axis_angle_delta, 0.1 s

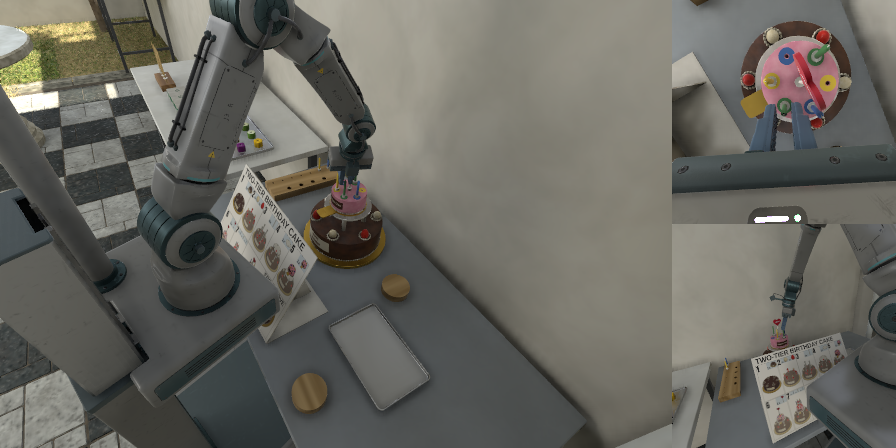R 536 16 275, 18 23 -96, 80 -60 0, 15. Base. Camera -86 -489 882, 54 46 -70, 69 -72 6

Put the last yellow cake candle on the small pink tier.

position: -0.3 0.2 2.8; rotation: 0.73 -0.15 -0.67 0.3
base: 0.0 0.0 0.0
